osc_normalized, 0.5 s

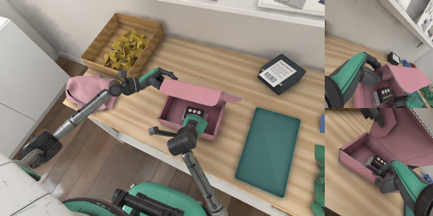R 447 -98 52, 1 1 -100, 100 0 1, 0, tips 16 41 122, 23 56 124, 6 55 123, -10 43 56, -22 42 51. L 572 1 153, -5 -94 -35, -100 5 1, 8, tips 13 -38 122, 22 -58 125, 5 -63 125, -10 -43 56, -22 -41 51. Base. Camera 214 -214 776, 36 32 -88, 34 -92 -19

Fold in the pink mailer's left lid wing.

[-0.016, -0.034, 0.257, 0.025, -0.016, -0.009, 0.55, -0.005, -0.080, 0.019, 0.001, 0.064, 0.015, 0.004, 0.077, 0.012, 0.000, -0.009, 0.018, -0.001, -0.007, 0.009, -0.038, 0.293, -0.020, 0.030, 0.000, -0.035, 0.20, 0.011, 0.135, 0.016, 0.008, -0.112, 0.005, 0.002, -0.084, 0.003, 0.001, 0.011, 0.034, 0.000, 0.011, 0.027, 0.000, 0.000, 0.000]
